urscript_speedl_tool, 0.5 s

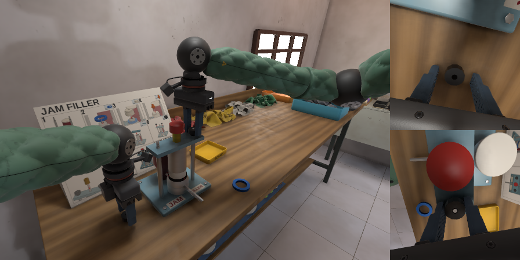R -1 242 529, 0 100 0, -78 0 63, 29. L -173 418 376, 0 100 0, 66 0 -75, 50. Base. Camera 443, 1 42 91, 100 -2 0

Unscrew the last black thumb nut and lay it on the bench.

speedl(in_tool([0.000, -0.001, -0.001, 0.01, 0.00, -2.09]), a=5) # right
rq_move(255) # right
speedl(in_tool([-0.026, 0.024, -0.189, 0.00, 0.00, 0.00]), a=5) # left
rq_move(82) # left
set_base([0.000, 0.000, 0.000])
